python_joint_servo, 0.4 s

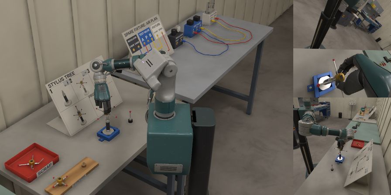R joints 28 95 -39 88 -51 94 69, 335 -460 160, -2 -1 -100, -25 97 0, 18, tips 16 29 124, 24 61 125, 6 63 126, -10 43 56, -22 42 51. Torso joints 771. Base. Camera 73 1217 1314, 3 -84 -54, -100 -4 1
arm.servo_j([0.492, 1.657, -0.677, 1.544, -0.894, 1.634, 1.203])
arm.gripper.move(0.018)
arm.move_thumb(0.016, 0.029, 0.124)
arm.move_index(0.024, 0.061, 0.125)
arm.move_middle(0.006, 0.063, 0.126)
arm.move_ring(-0.010, 0.043, 0.056)
arm.move_little(-0.022, 0.042, 0.051)
torso.move(0.771)
base.move(0.000, 0.000, 0.000)

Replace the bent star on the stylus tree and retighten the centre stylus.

arm.servo_j([0.485, 1.654, -0.684, 1.546, -0.904, 1.641, 1.171])
arm.gripper.move(0.003)
arm.move_thumb(0.016, 0.042, 0.120)
arm.move_index(0.023, 0.057, 0.124)
arm.move_middle(0.006, 0.055, 0.122)
arm.move_little(-0.022, 0.042, 0.050)
